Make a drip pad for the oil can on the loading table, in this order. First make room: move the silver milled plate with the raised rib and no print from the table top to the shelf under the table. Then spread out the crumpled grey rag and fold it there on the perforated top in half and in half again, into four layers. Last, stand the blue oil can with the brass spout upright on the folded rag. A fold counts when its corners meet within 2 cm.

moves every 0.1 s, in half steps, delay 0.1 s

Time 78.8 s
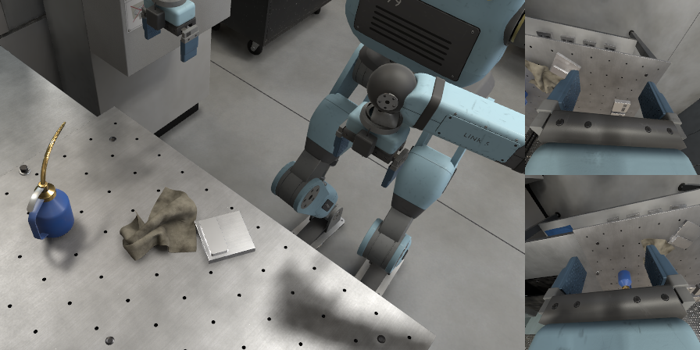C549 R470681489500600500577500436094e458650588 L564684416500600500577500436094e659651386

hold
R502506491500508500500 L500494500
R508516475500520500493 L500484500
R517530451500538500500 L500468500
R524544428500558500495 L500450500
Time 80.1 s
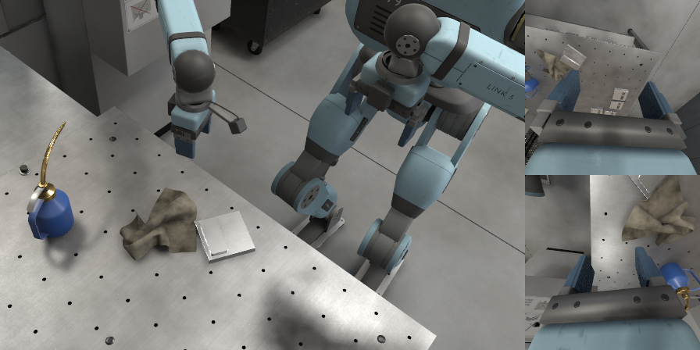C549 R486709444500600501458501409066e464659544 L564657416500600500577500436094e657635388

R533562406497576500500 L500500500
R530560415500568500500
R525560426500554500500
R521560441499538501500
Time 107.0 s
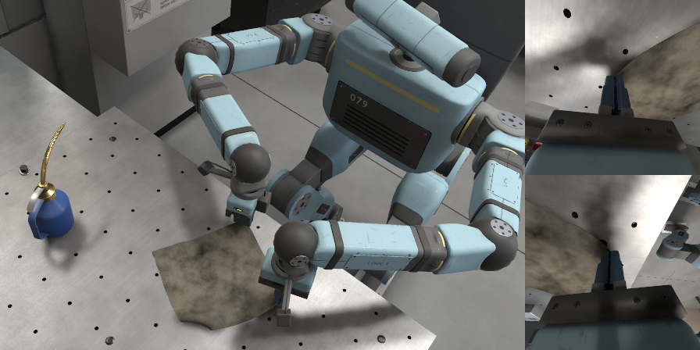C549 R514741424500600500534500594001e482711518 L533741381500600500405500531002e631712396

R518452546500494500500 L536452559500478500500
R520446553500494500500 L542444567500476500500
R519442554500494500500 L544442571501476499500
R520442555501492499500e491448540 L544442574501474499500e533466499
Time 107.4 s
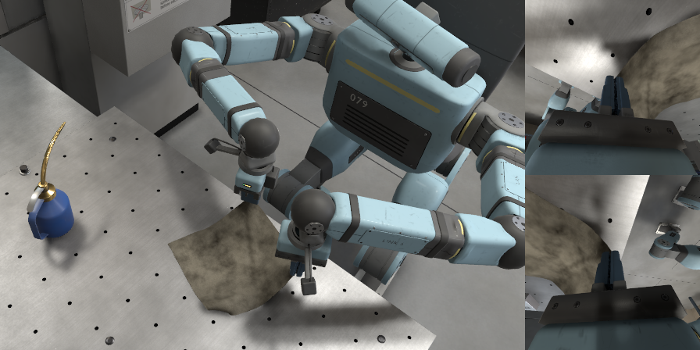C549 R517731433499600499531501595001e479706524 L541731392499600500401499517002e639707394

R520442555501492499500e496440544 L544440571501472499500e533456502
R522440557500492500500e498448541 L545438572500474500500e536438511
R520442555500494500500e501444544 L545442572500474500500e536438513
R520442555501494499500e503448542 L544442574501474499500e529450512
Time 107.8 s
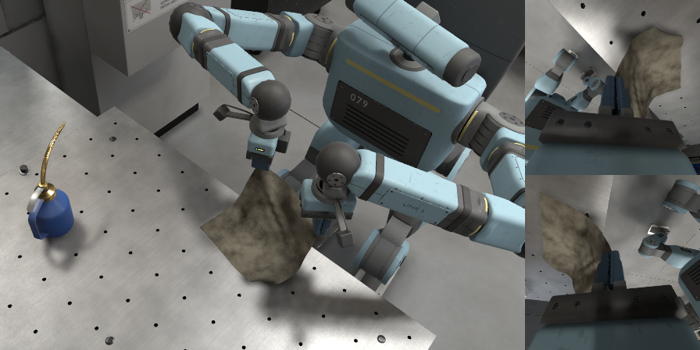C549 R522718446500600499525501597001e477695533 L550718409500600500400500497002e647697395

R520442555503492500500e504448544 L544440574501474499500e523458513
R519444554501494501500e510446546 L544442571501474499500e525454517
R519448551500496500500e505458542 L542446570500472500500e533436526
R515470543500504500500 L533468556500468500500e531444525
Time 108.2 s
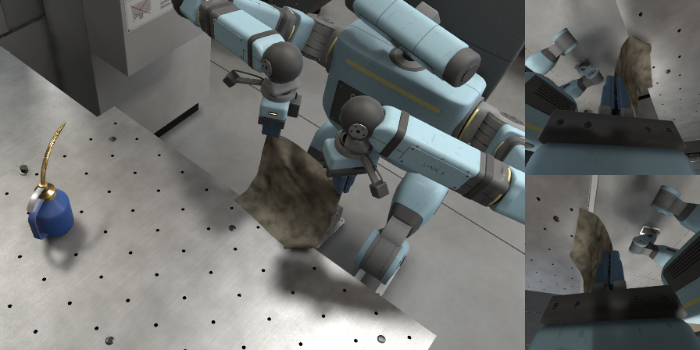C549 R526705458499600500520500598001e478683543 L560706425500600500403500477002e653686398

R509500529500516500500 L522498538503464500500e521472513
R499538507501528499500 L506538514503460500500e513496501
R491562492501540499500 L496562496500456500500
R479568479500544500500 L482566478500454500500
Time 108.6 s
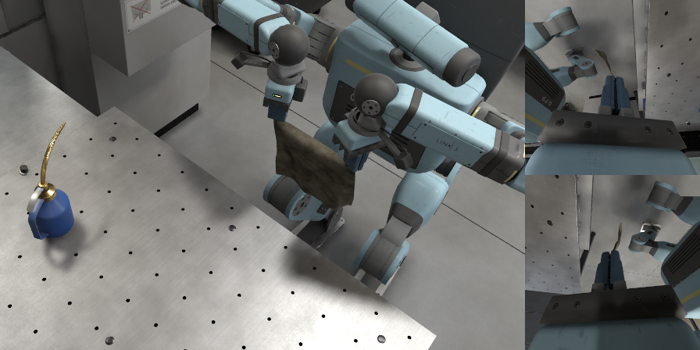C549 R528705465500600500531500595001e478681549 L565705434500600500413500452002e658679402

R468562464500544500500 L468560464500456500500
R459550447500542500500 L457550449500458500500e477514496
R448540438500540500500 L448542438499460501500e470510500
R444536434497540500500 L444538434499460501500e465512501
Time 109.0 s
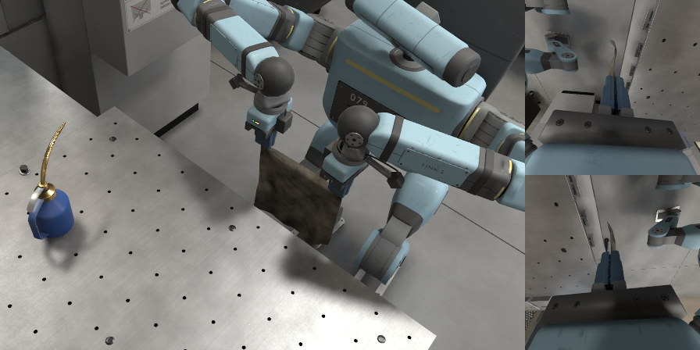C549 R521718457500600500561500579001e476684546 L559718426500600500434501425002e655682400

R445536432497540500500 L444536434499460501500e460520500
R443534431496538502500 L445534432497462503500e460530497
R443534431495536503500 L443532431496466507500e459528498
R442532433492534503500 L441532431496468507500e460522502
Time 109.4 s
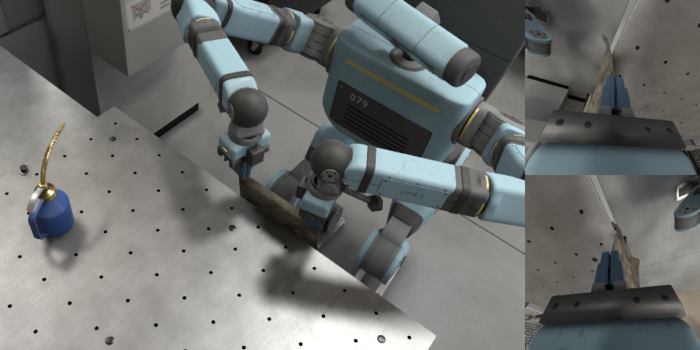C549 R509726442499600499582501557001e478688538 L547726411499600500460499408002e646687400

R441532431492532503500 L441532431493468507500e455520506
R442530430492532503500e521512455 L442532430493468507500e452522509
R445532430493530505500e537486455 L442530430493468507500e450524512
R443528431492526506500e542484452 L443530431493472507500e448524513
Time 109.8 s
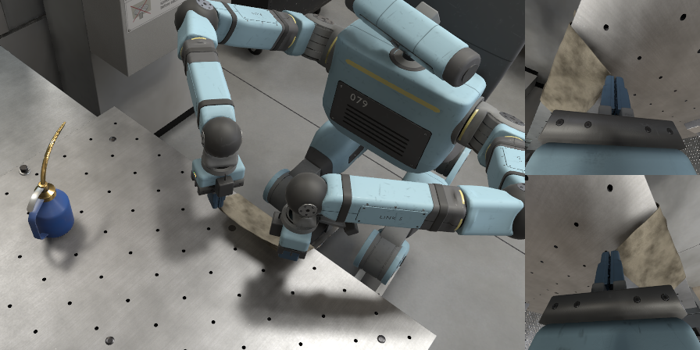C549 R496734427497600494594505534001e482692528 L534734396495600495484495401002e636692401

R444524434492522506500e534508450 L444528434493480507500e446526516
R445526435492512506500e527528449 L445526435492488506500e444528518
R447526437492504506500 L448526438493494505500e442532521
R451522441493502505500 L450522442493500505500e441534525
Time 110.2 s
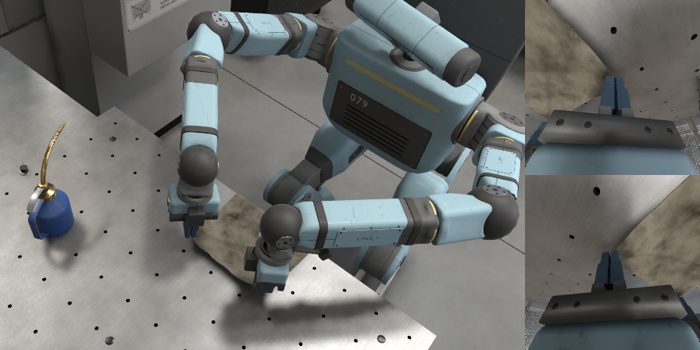C549 R484740412492599490598510518001e490693517 L522740381492599490501490401002e624698404

R456520445493500505500 L453520448493502505500e444534527
R468514458 L465514461496500504500e455524524
R479508473497500503500 L477508474497500503500
R489502488 L489502488
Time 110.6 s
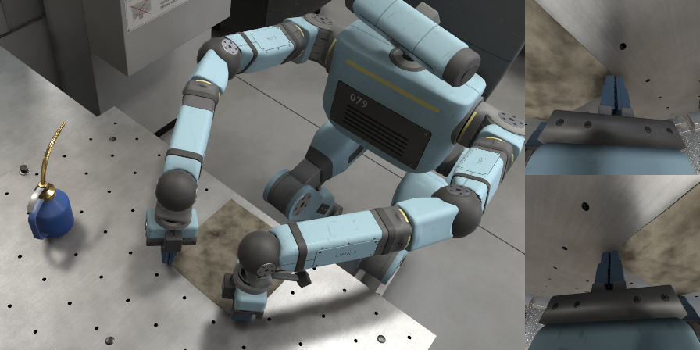C549 R475745400489598486598513517001e496702506 L512745369489598487502487401002e612705409

hold
hold
hold
hold
R504488501501494501500 L501488501499506499500
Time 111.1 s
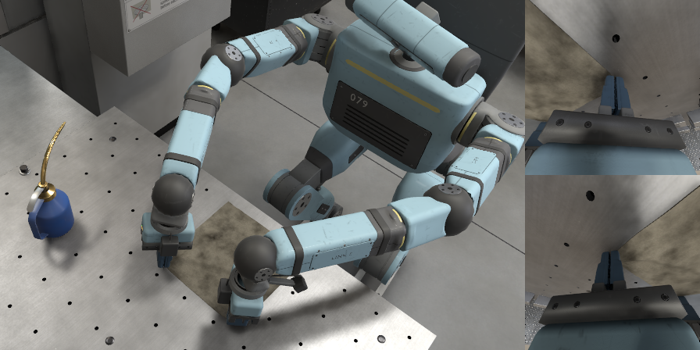C549 R473745399488598485598514517001e498703504 L511745368488598486502486401002e610706411

R507474504501486501500 L506474505500512497500
R513456512504478501500 L514454515501522496500
R521444521508468499500 L520442523501532493500
R530440529510458498500 L527440530504542490500
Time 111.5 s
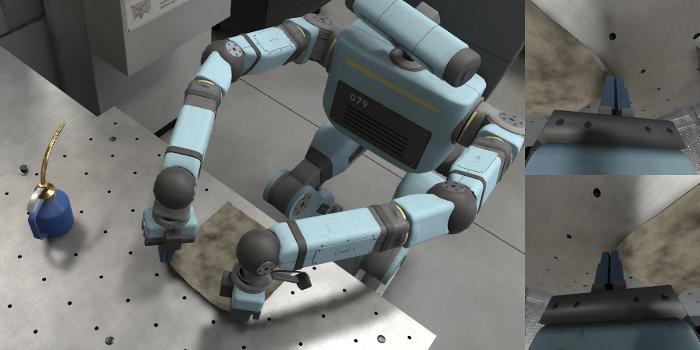C549 R475740400489598486595515527001e498700505 L512740369489598487492486401002e611703410

R533442538513452498500 L533442538505548488500
R537452546514450496500 L538452544505550488500e536466489
R541464550512448495500 L541462547508552488500e538470488
R543476551512446495500 L543476551508554488500e540480482
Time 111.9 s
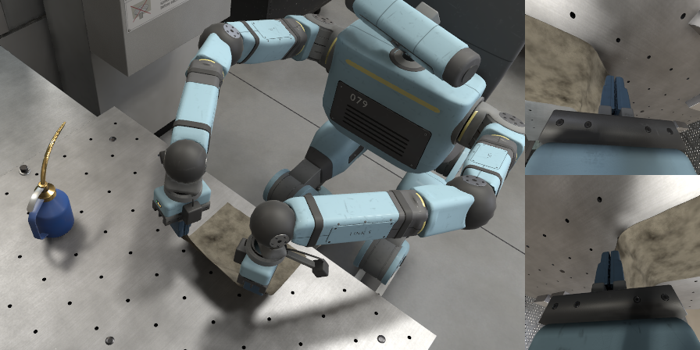C549 R482727408494599492580510559001e495693511 L519727378493599493457490410002e618696409

R543490551512446495500 L543492551506554490500e543488479
R543508551508446497500 L544508550507554493500e545496476
R541522550505444497500 L541520550504556496500e547504475
R538532547504444498500 L540532549503556497500e545510473
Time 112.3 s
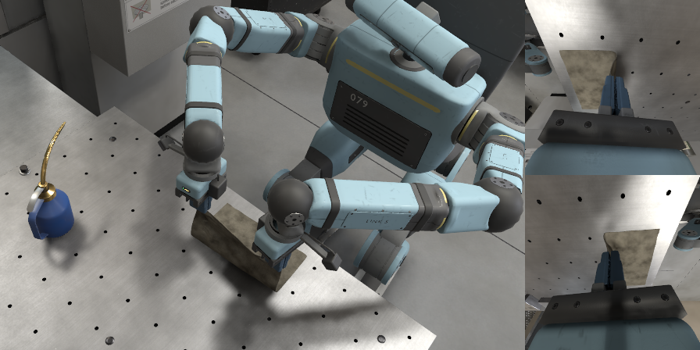C549 R492725420499600498549502587001e489689520 L529725389499600499424498435002e628693404

R538540544501446499500 L540540546501554499500
R535546542501450499500 L535546542501552499500
R531548538501454499500 L531548538501546499500
R521538527500466500500 L521538527501534499500
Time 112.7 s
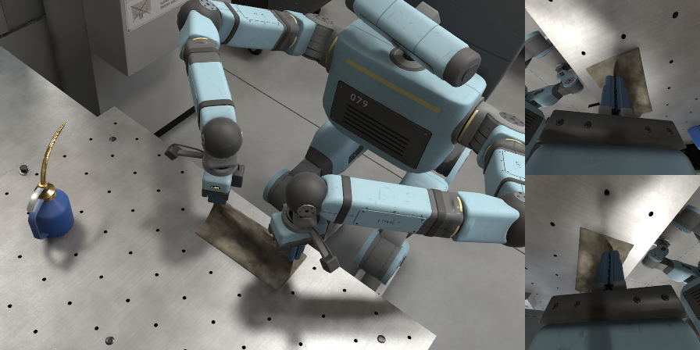C549 R500733430500600500509500600001e482691529 L538733399500600500404500472002e637696398

R515524516500478500500 L515524516500522500500e515506492
R508512509 L508512509500510500500
hold
hold
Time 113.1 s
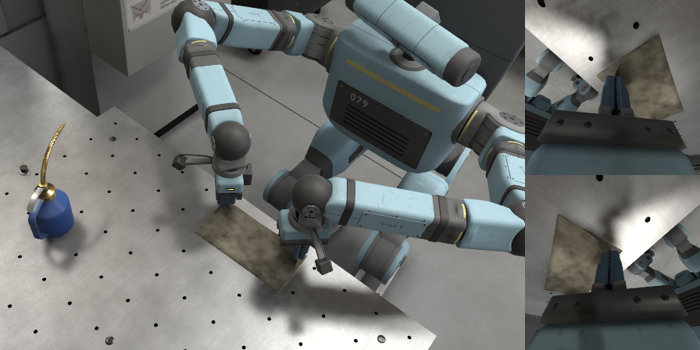C549 R504739435500600500491500600001e479693532 L541739404500600500400500490002e641699396

hold
R504504501500498500500 L503506503
R504512504500496500500 L507514507500498500500
R507520507500496500500 L511522512500496500500
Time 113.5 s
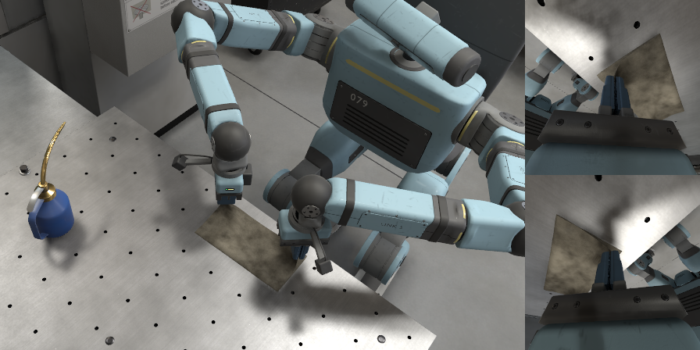C549 R504739435500600500490500600001e479694532 L541739404500600500401500490002e641699396

R510524509500496500500 L514526515500496500500
R508520509500496500500 L512522513500496500500
R506514508500496500525 L510516509500496500524
R501508511 L513508506
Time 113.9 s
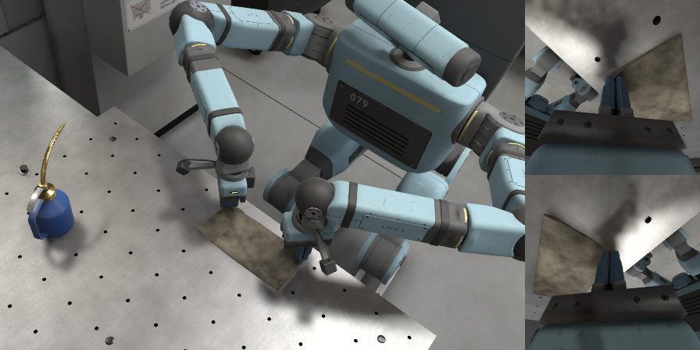C549 R506744437500600500487500599001e477695533 L544744407500600500401500487002e643701395

R498502514 L516500503
R498490514 L514490502
R499482513 L511482502
R500478506 L507478501e507484504
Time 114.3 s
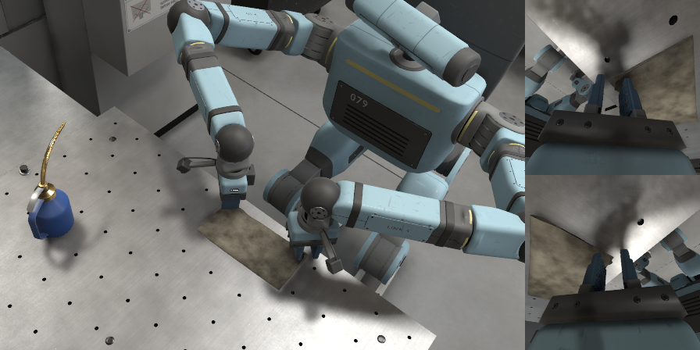C549 R506744439500600500486500599026e476695535 L547745408500600500401500486026e646701394

R501478499500496500505 L504474498
R506476484500484500500 L514468491
R512476465501470499509 L527462484
R521484446500452500500 L544462475
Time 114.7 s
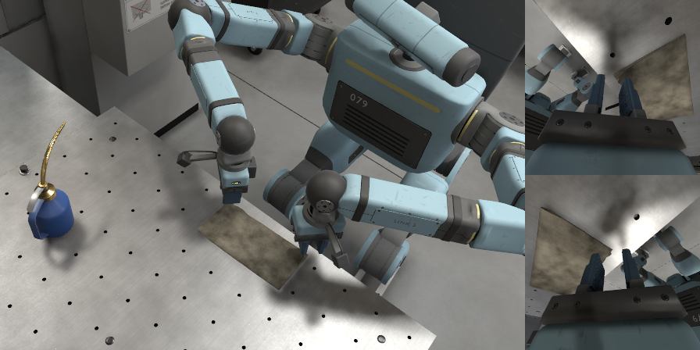C549 R506739439500600499481501598031e477694535 L549739407500600500401500486026e648698394

R526494432500438500510e539508435 L555468468e555490492
R528500423501434501500 L562470464e562490493
R531502426499436501504 L562472464e562494493
R532508437499448501500 L556474467e555498495
